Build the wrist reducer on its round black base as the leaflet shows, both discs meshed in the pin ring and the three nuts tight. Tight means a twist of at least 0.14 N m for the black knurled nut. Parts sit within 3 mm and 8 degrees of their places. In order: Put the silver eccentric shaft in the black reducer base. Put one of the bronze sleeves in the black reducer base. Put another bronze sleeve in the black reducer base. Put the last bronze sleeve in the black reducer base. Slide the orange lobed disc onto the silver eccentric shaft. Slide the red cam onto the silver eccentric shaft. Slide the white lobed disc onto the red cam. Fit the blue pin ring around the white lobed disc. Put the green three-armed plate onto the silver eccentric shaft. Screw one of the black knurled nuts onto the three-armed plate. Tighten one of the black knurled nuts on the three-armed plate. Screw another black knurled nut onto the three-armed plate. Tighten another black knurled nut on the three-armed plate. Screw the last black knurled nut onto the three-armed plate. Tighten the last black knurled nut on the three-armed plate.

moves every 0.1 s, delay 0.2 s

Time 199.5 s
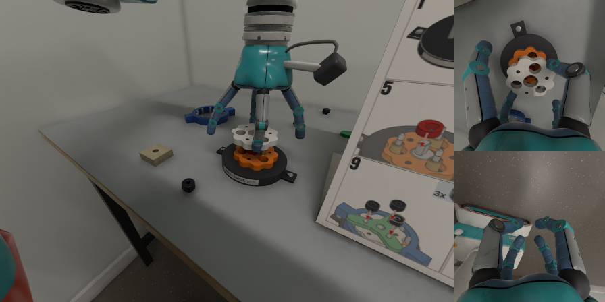C534 R555643124500600500412500452030t500478623i521500623m500522623r479500623e588526132 L513534312500600500493500400069t500541623i575500621m500459623r425500622e445479338 E534534

hold
hold
hold
hold
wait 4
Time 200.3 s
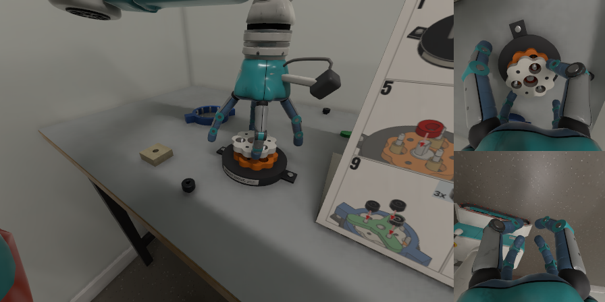C534 R555643124500600500412500452030t500478623i521500623m500522623r479500623e588526132 L513537313500600500493500400069t500541623i575500621m500459623r425500622e445481338 E534534

L499500500
L499501500
L499502499
L500503499
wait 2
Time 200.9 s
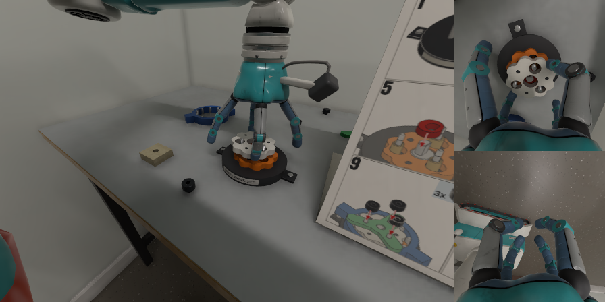C534 R555643124500600500412500452030t500478623i521500623m500522623r479500623e588526132 L513538313500600500493500400069t500541623i575500621m500459623r425500622e444482337 E534534

hold
hold
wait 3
L500502500
L500505500
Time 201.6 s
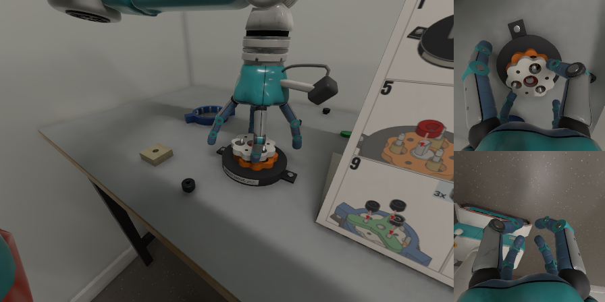C534 R555643124500600500412500452030t500478623i521500623m500522623r479500623e588526132 L513539313500600500493500400069t500541623i575500621m500459623r425500622e444482337 E534534

L500504500
hold
hold
hold
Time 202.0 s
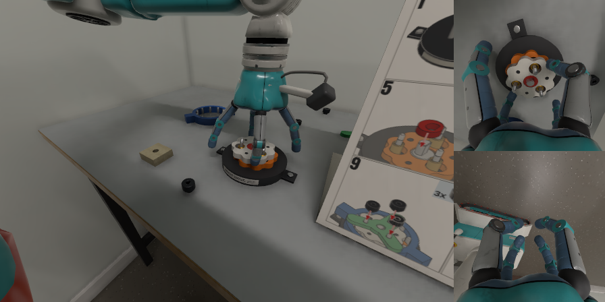C534 R555643124500600500412500452030t500478623i521500623m500522623r479500623e588526132 L513540313500600500493500400069t500541623i575500621m500459623r425500622e445483337 E534534

hold
Lt500491499m500514498
Lt500501500m500501500
Lt500501500m500499500
Lt500502500m500497500
Lt500503500m500496500
Lt500507501i506500497m500491500r494500497
Lt500509500i511500495m500491500r489500494
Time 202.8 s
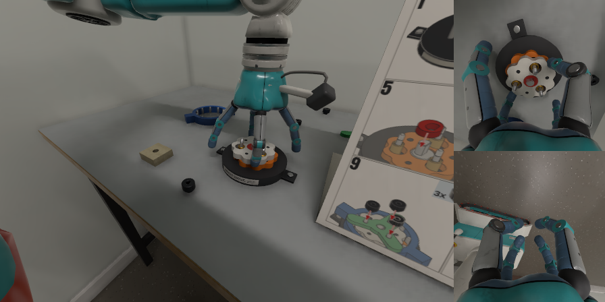C534 R555643124500600500412500452030t500478623i521500623m500522623r479500623e588526132 L513540313500600500493500400074t500544623i575500621m500457623r425500622e445483337 E534534

Li515500492r485500491
Lt500502499i511500493m500497500r487500492
Li510500493r490500493
Lr494500495
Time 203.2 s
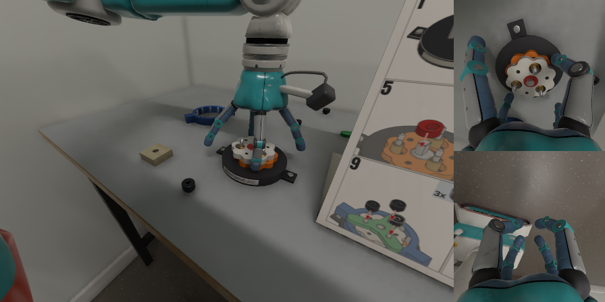C534 R555643124500600500412500452030t500478623i521500623m500522623r479500623e588526132 L513540313500600500493500400091t500553623i585500617m500448623r415500617e445483337 E534534

Li505500496r496500497
Lt500501500
L500494500t500509500m500492500
L500486500t500518500m500483500
